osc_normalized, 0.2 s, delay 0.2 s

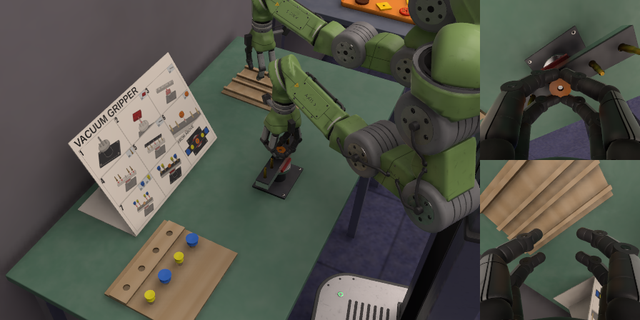R 527 -410 129, 0 0 -100, -61 79 0, 43, tips 18 -30 146, 18 29 146, -18 30 146, -18 -29 146. L 394 -91 112, 0 0 -100, -72 -69 0, 0, tips 19 7 144, 18 -7 144, -18 -5 143, -18 7 144. Base. Camera 227 949 1130, 18 -68 -71, -97 -26 0

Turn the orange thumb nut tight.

[0.000, 0.000, 0.000, 0.000, 0.000, 0.000, 0.32, 0.000, 0.000, 0.000, 0.000, 0.000, 0.000, 0.000, 0.000, 0.000, 0.000, 0.000, 0.000, 0.000, 0.000, 0.000, -0.001, 0.000, -0.651, 1.00, 0.000, 0.000, 0.000, 0.000, 0.006, -0.006, 0.000, 0.009, -0.006, 0.000, -0.007, -0.003, 0.000, 0.000, 0.000]
